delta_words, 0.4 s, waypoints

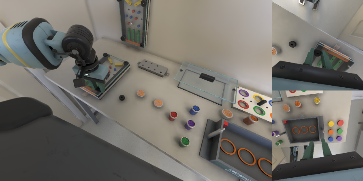R 428 247 -11, 0 100 0, 91 0 -40, 26. L -158 376 291, 0 100 0, -96 0 28, 25. Base. Camera 430, 0 80 60, 100 0 0

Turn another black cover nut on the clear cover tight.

R right 0 L right 0 cw 8 close 9
